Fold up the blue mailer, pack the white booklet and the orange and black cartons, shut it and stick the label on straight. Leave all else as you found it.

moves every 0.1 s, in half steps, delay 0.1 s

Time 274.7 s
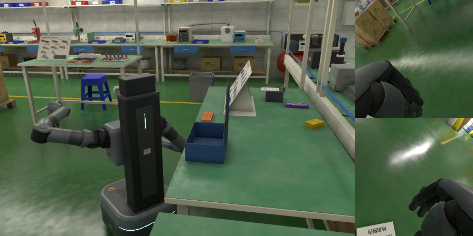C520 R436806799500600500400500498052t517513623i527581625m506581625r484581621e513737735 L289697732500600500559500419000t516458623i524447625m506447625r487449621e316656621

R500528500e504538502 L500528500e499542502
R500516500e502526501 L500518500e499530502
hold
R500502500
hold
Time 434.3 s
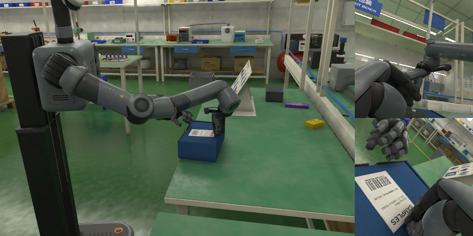C520 R544631557499600509489490599000t516543622i524552625m506551624r487552621e469582498 L505626575524531408425566503016t517469624i525437625m506437624r486436621e395611647

Rt503519492i499487495m500494497
Rt504524489i499485493m500493496
Ri499485492 L503502499
hold
Rt505522490i499484492m500492496
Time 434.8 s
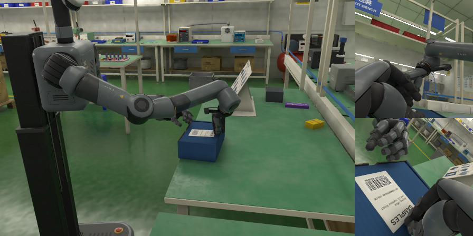C520 R544631557499600509489490599000t515545621i524551624m506550624r487552621e469582498 L506626575524531408425566503016t517469624i525437625m506437624r486436621e396611646

L489502499
L463502497
L450504497
Rt504518491i499486494m500494497 L450510497
Rt503510495i499491496m500496498 L463524497e470500493
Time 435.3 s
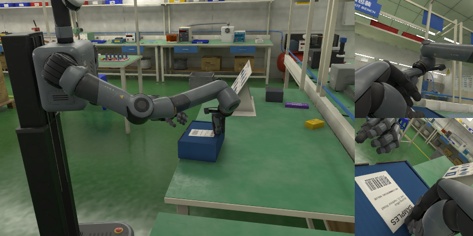C520 R544631557499600509489490599000t515546621i524552625m506551624r487552621e469582498 L498627575524531408425566503016t517469624i525437625m506437624r486436621e389611647

R502508496t501502498i500495498m500499499 L484540496
Rt500496500i500499500m500501500 L498554499
R502510496m500501501 L504560500
Rt500498500 L509552500
L513538497
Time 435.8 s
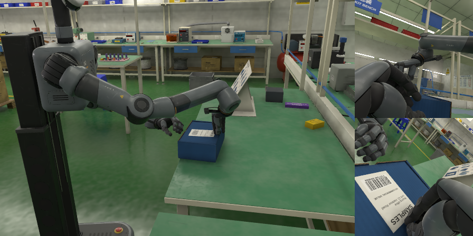C520 R544631557499600509489491599000t515542621i524552625m506551625r487552621e469582498 L494640574524531408425567503016t517469624i525437625m506437624r486436621e386614640

L516524495
L519512494
Rt502510497i500494498m500498499 L518502496
Rt503520492i499488494m500494497
Rt504524489i499485492m500493496
